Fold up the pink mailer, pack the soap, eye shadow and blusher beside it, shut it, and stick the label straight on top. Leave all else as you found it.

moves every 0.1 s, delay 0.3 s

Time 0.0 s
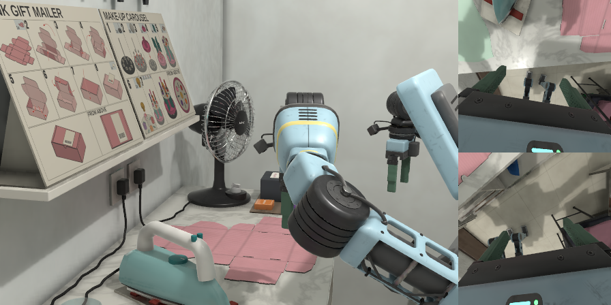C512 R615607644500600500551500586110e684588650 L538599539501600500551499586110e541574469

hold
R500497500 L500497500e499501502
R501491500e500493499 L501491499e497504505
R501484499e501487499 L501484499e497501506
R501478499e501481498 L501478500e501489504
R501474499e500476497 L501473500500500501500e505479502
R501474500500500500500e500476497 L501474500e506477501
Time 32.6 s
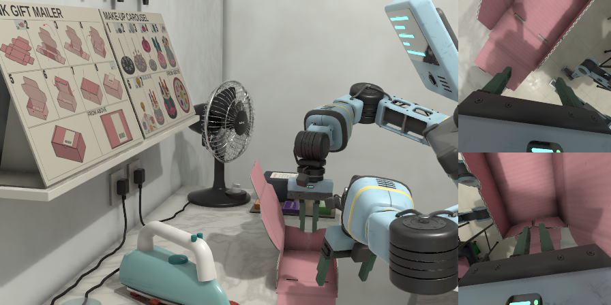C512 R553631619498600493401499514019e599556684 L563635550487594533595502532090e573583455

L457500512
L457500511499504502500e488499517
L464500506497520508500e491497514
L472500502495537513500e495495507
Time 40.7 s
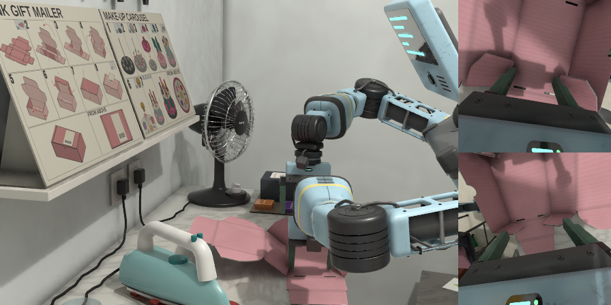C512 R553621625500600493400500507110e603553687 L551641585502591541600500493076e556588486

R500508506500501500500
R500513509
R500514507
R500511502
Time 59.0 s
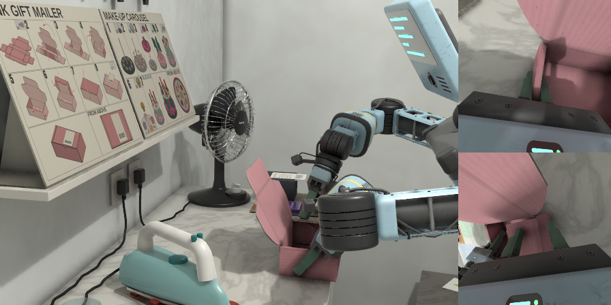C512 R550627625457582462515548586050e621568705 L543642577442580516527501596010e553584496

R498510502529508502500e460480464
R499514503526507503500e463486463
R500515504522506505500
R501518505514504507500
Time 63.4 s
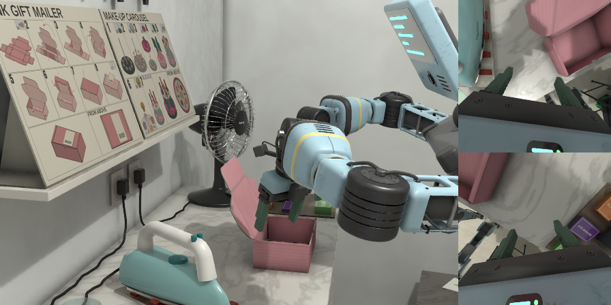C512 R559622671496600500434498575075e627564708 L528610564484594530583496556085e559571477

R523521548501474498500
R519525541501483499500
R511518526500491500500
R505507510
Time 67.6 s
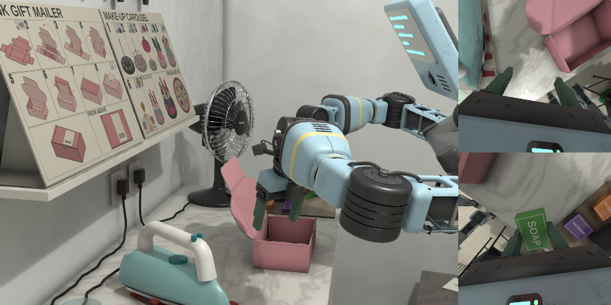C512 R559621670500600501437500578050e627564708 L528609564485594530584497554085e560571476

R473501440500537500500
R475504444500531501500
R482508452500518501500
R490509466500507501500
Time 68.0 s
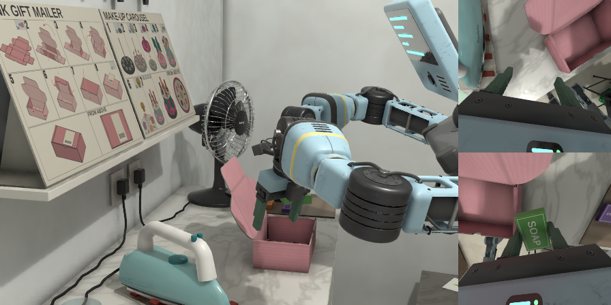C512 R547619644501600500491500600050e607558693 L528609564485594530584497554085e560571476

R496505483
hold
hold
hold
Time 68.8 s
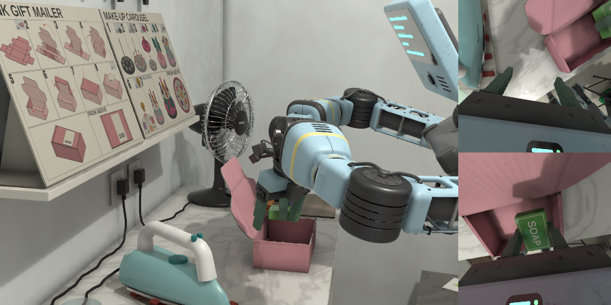C512 R538622623500600500521500598050e593559677 L528609564485594530584497554085e560571476

R499538500
R500529500
R500519500
R500509500
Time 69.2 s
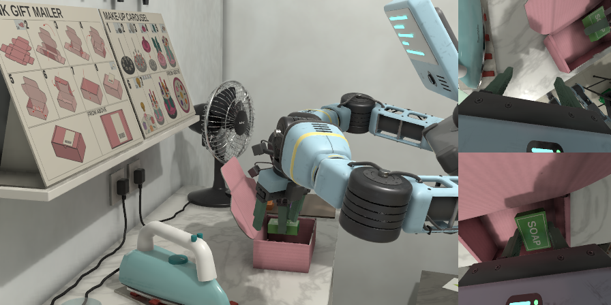C512 R538634623500600500521500598050e592563677 L528609564485594530584497554085e560571476

hold
R500500500
hold
R500500500500500500527
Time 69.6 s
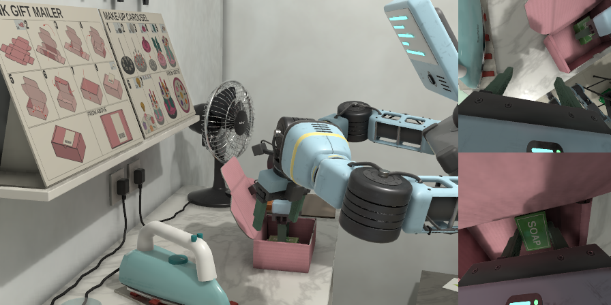C512 R538643622500600500521500598050e591568677 L528609564485594530584497554085e560571476

R500498500
R500492500
R500469500
R501447503500499500500e507474503
R505447519500496500500e515472513
R509461537501490501500
R512479553501479503500
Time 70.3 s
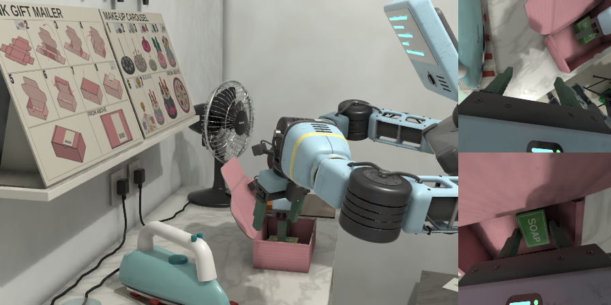C512 R538637622500600500521500598065e591566677 L528609564485594530584497554085e560571476

R515492562502467503500
R514500565502462502500e540506539
R512503565501460501500e537507532
R509505563501460499500
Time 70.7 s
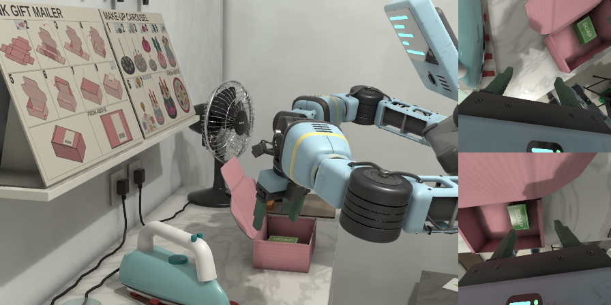C512 R541620637497600501504499600077e601558687 L528609564485594530584497554085e560571476

R507507561501461498500
R507509559501461497500
R507508559501462497500e518507511
R507510558501465497500
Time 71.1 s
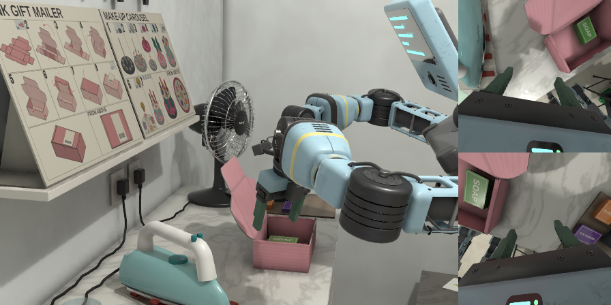C512 R546620665495600500449497586077e617562702 L528609564485594530584497554085e560571476

R506514554501469498500
R506520548501476499500
R505523542501484500500
R504518529501491500500
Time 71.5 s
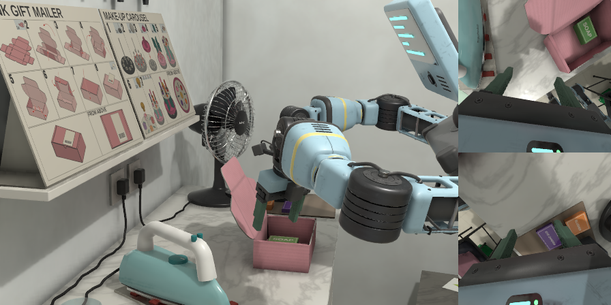C512 R549624690499600499411500546077e626566708 L528609564485594530584497554085e560571476

R501509512500496500500
hold
hold
hold
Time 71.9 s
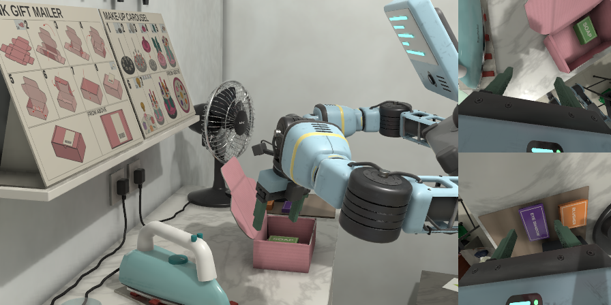C512 R551633708500600500402500522077e629572710 L528609564485594530584497554085e560571476

hold
R501508501
R501516501
R501521502e500504500
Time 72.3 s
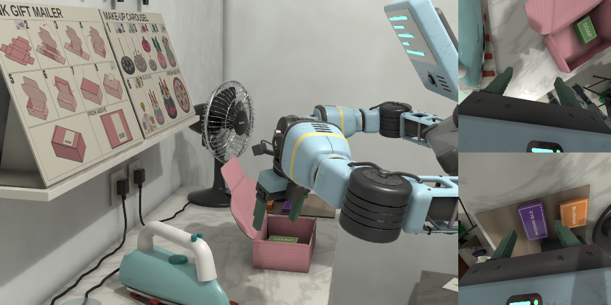C512 R551633709500600500402500521077e629572710 L528609564485594530584497554085e560571476

R501519502
R501511501
R500504500
hold
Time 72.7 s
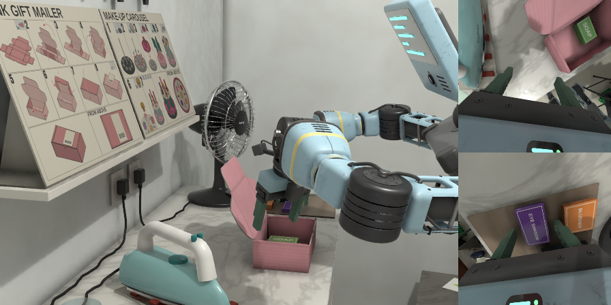C512 R552640709500600500402500521077e628573710 L528609564485594530584497554085e560571476

hold
R500500500500500500475
hold
hold
hold
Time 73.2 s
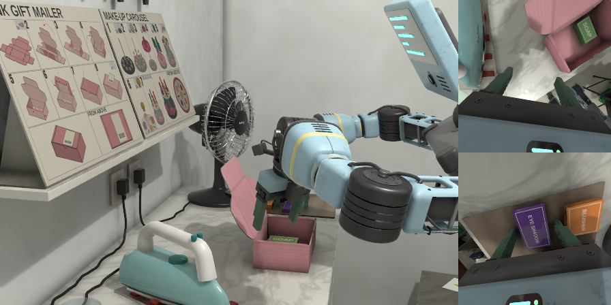C512 R552642709500600500402500521077e628574710 L528609564485594530584497554085e560571476

hold
hold
R500492500500500500497
R500477500
R498464489500503500500
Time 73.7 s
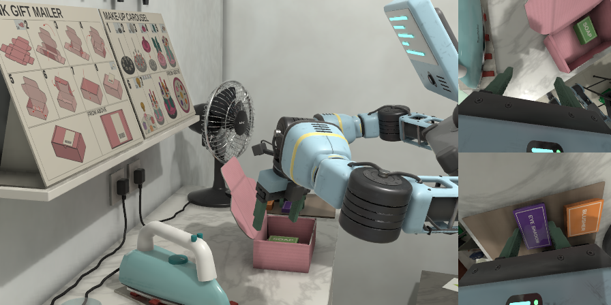C512 R552642709500600500402500521054e628574710 L528609564485594530584497554085e560571476

R496457469500510500500e497482497 Le500500500
R494463451501520500500e492482494
R493477443501530500500e487487492
R493489441500536500500e483490490
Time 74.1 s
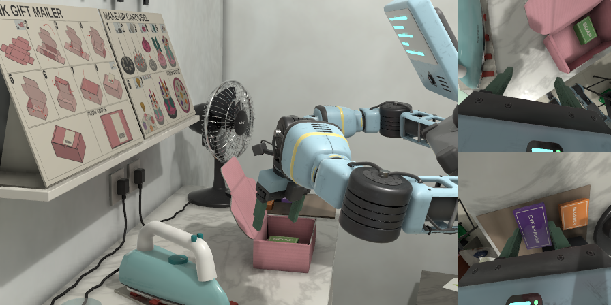C512 R551631706500600500403500524054e629572710 L528609564485594530584497554085e560571476

R493492440499538500500e479489487
R493492438499540500500e476488484
R493492437500541500500e472489480
R492492436500540500500e470487476
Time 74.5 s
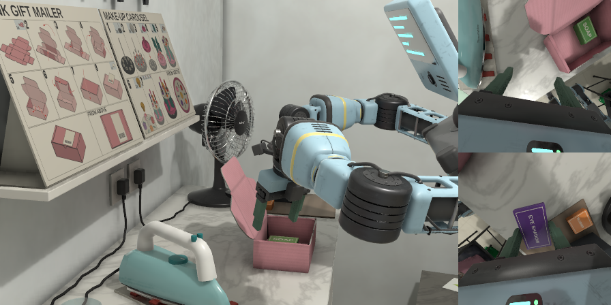C512 R548622681499600500423499564054e624565707 L528609564485594530584497554085e560571476

R489496436500533500500e466491471
R486499435499526500500e464493466
R485502434499523500500e464493461
R484501434500522500500e465493456
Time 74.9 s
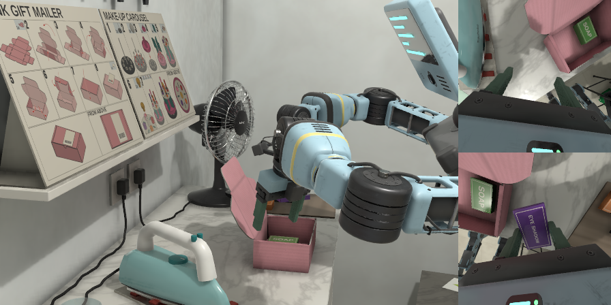C512 R546619658500600501465499594054e612560698 L528609564485594530584497554085e560571476

R484501434500521500500e468496454
R485503436500519501500e470499451
R488506445500513501500e476502456
R491509457499506500500e483504465
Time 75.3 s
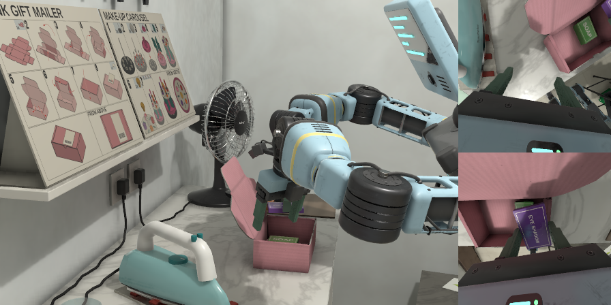C512 R539619625501600500505500600054e596557681 L528609564485594530584497554085e560571476

R494506477e491504481
R498503493
R500500500500500501500
hold
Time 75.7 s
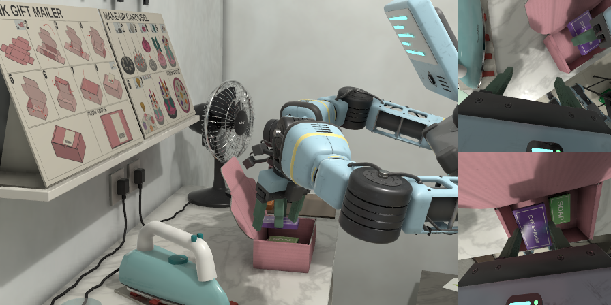C512 R534622603501600500521500598054e586557662 L528609564485594530584497554085e560571476

hold
R500516500
R500533500
R500541500
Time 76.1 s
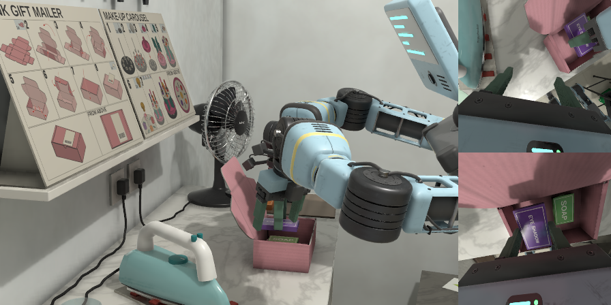C512 R534622603500600500521500598054e585558661 L528609564485594530584497554085e560571476

R500538500e495518497
R500530500
R500519499
R500509500
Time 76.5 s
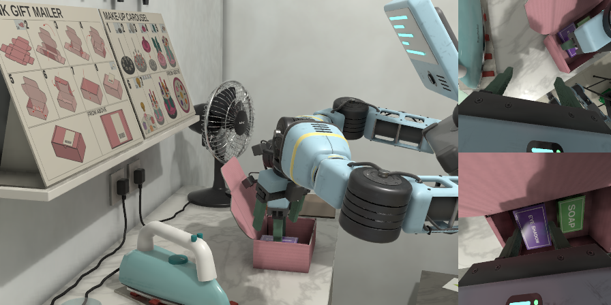C512 R534636603500600500521500598054e584564661 L528609564485594530584497554085e560571476

hold
hold
hold
R500499500500500500523
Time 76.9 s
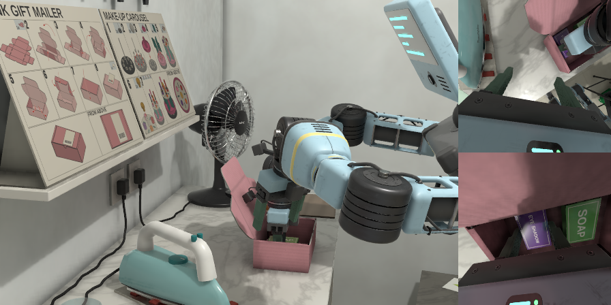C512 R534643603500600500521500598054e583568660 L528609564485594530584497554085e560571476

R500492500
R500469500
R500447504e506471503
R504447521500500501500
R508462541501500503500
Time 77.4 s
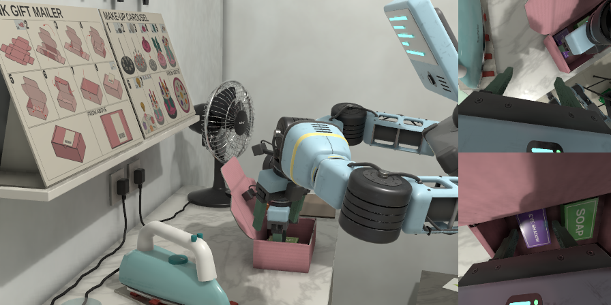C512 R534640603500600500521500598076e583568661 L528609564485594530584497554085e560571476

R509481559501500505500
R509492568502500508500e536492553
R509498571502500509500e541495552
R509498571502500509500
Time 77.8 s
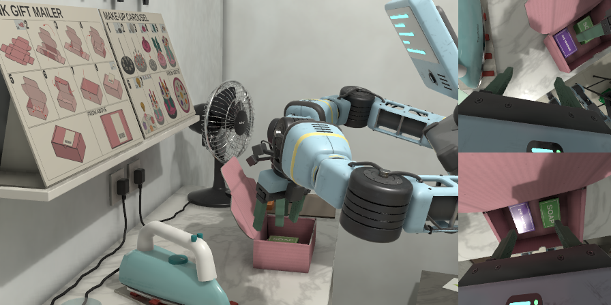C512 R536621615496600501521500598077e589557669 L528609564485594530584496554085e560571476

R505499571502500509500
R500503571502500508500e539510535
R493506570502500506500e534511527
R488508570502500506500e527512520
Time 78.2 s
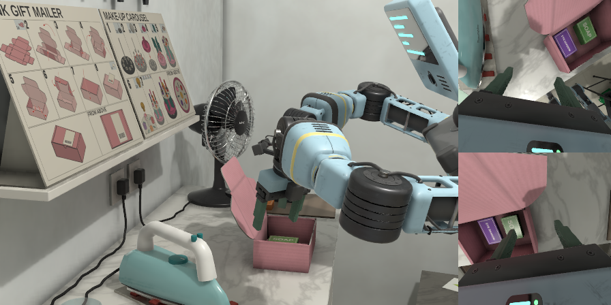C512 R540619646483598503521501598077e606556691 L528609564485594530584497554085e560571476

R487510570502500506500e522514516
R487509570501500506500e517512512
R488511565501501505500
R490515559501501504500
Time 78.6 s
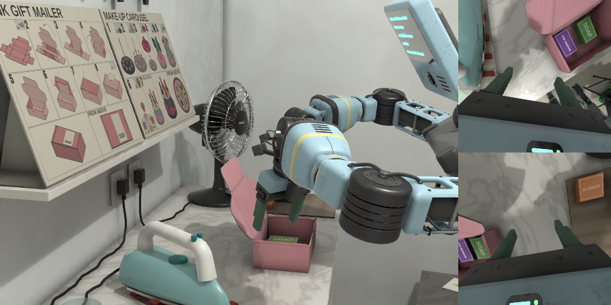C512 R536622676473596505520500598077e620561704 L528609564485594530584497554085e560571476

R492519552501500502500
R494522543
R496514524
hold
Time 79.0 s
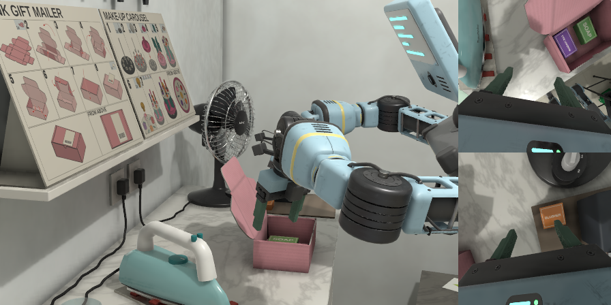C512 R531627704467594506521501598077e626567708 L528609564485594530584497554085e560571476

hold
R500500500
R500502500
R500509500
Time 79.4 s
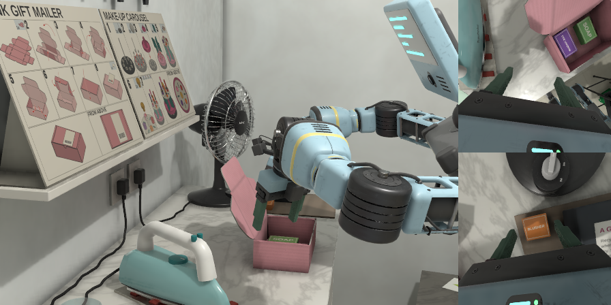C512 R530632712467594507520500598077e625571708 L528609564485594530584497554085e560571476

R501516500500499500500
R501520501e500505500
R501519501500499500500e499502499
R500511500500499500500e499501499
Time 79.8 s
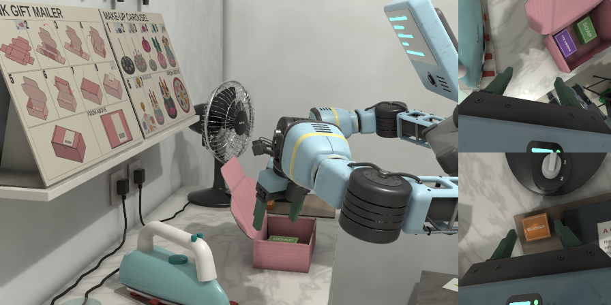C512 R530635712467594507520500598077e625571708 L528609564485594530584497554085e560571476

Re500502500
hold
L500499500
hold
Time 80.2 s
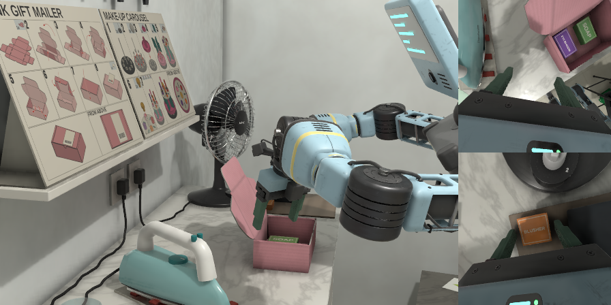C512 R530641713466594506519500598077e625573708 L528609564485594530584497554085e560570476

hold
R500501500500500500478
hold
hold
hold
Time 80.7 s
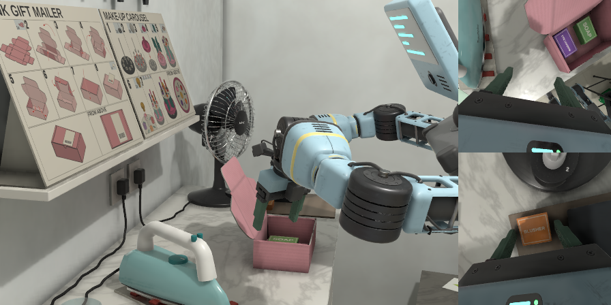C512 R530641713466594506519500598077e625573708 L528609564485594530584497554085e560571476

hold
hold
R500492500500500500497
R500477500
R502464488
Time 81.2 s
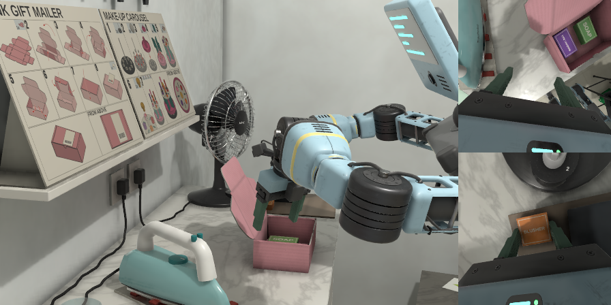C512 R530641713466594506519500598057e625573708 L528609564485594530584497554085e560571476

R505457467e507479500
R508463448501500500500
R511476437
R513488433
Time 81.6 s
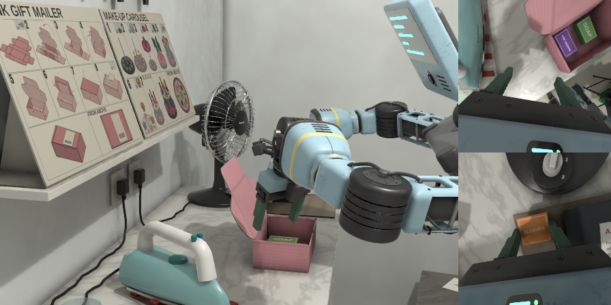C512 R531633711466594506519500598057e626570709 L528609564485594530584497554085e560571476

R513492432e490488493
R513492431499501500500e484486489
R513491432e481484486
R509494432
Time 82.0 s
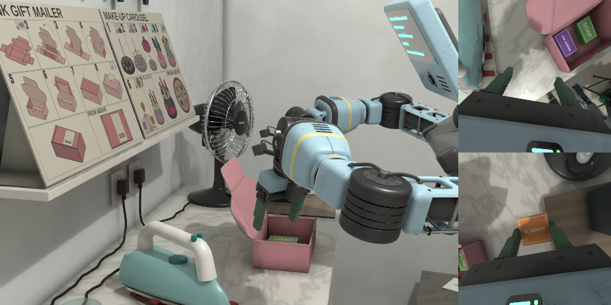C512 R535621686466594507519499598057e627564708 L528609564485594530584497554085e560571476

R501497432
R495501431e458490465
R492502430e457488458
R491501430500500500500
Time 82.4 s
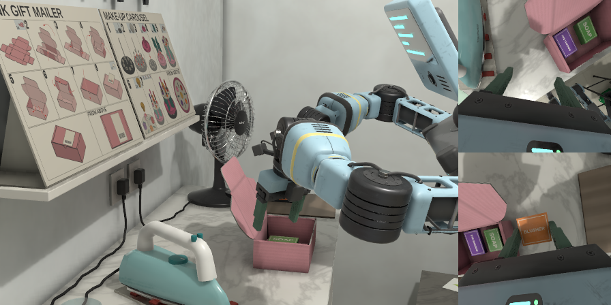C512 R540618656466594507520500598057e619558702 L528609564485594530584497554085e560571476

R490501431
R490504437e467498452
R491508447
R494508465
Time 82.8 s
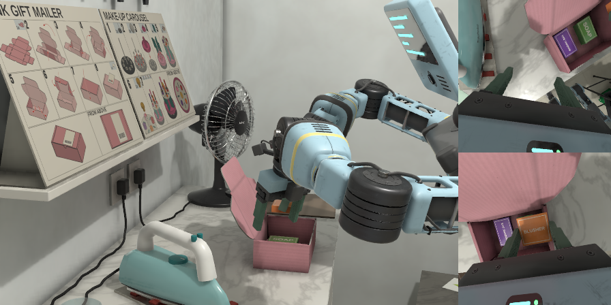C512 R538618626467594507520500598057e600553685 L528609564485594530584497554085e560571476

R497504485
hold
hold
R500500500
